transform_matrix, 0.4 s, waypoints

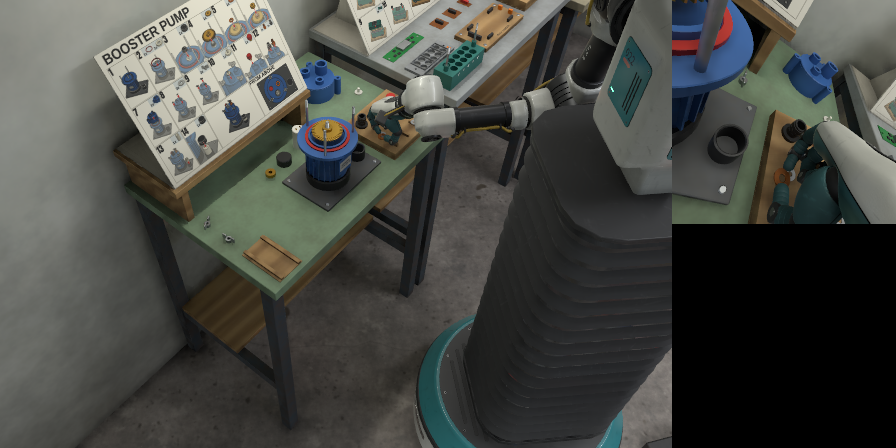R 358 -409 812, 0 0 -100, 52 -86 0, 7, tips 18 31 106, 18 63 108, 7 44 68, -10 41 60, -22 40 54. Base. Camera 574 733 1898, -6 -63 -77, -100 9 0
matrix: 0.856 0.516 0.001 0.358 0.516 -0.856 0.001 -0.409 0.002 -0.001 -1.000 0.812; gripper: 0.007; thumb: 0.018 0.031 0.106; index: 0.018 0.063 0.108; middle: 0.007 0.044 0.068; ring: -0.010 0.041 0.060; little: -0.022 0.040 0.054
base: 0.000 0.000 0.000

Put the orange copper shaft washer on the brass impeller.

matrix: 0.816 0.578 0.005 0.384 0.578 -0.816 0.003 -0.393 0.006 0.000 -1.000 0.898; gripper: 0.005; thumb: 0.018 0.032 0.106; index: 0.018 0.060 0.106; middle: 0.007 0.044 0.069; ring: -0.010 0.042 0.060; little: -0.021 0.039 0.055
